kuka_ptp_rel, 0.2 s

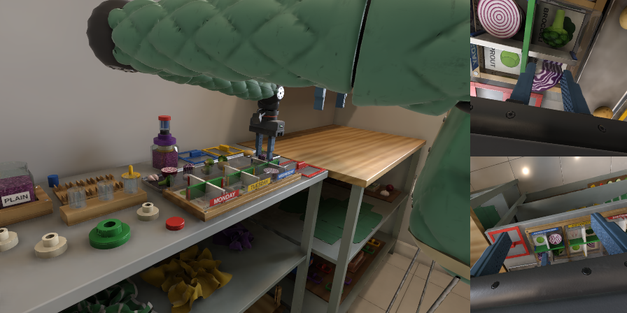R joints 98 38 -78 144 -73 95 -72, 410 -61 1108, 0 0 -100, 0 100 0, 110. L joints 93 17 -102 107 89 -79 1, 644 -124 908, 0 1 -100, 100 1 0, 35. Torso joints 652. Base. Camera 112 603 1164, 65 -71 -29, -72 -69 6

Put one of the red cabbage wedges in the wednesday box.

R: PTP_REL {A1 0.12, A2 -0.04, A3 0.10, A4 0.00, A5 0.17, A6 0.03, A7 0.06}
L: PTP_REL {A1 -0.94, A2 -0.10, A3 -0.69, A4 -0.21, A5 -1.17, A6 0.65, A7 -0.02}
L: GRIP(33.5)
SET_torso({t1 -1.1})
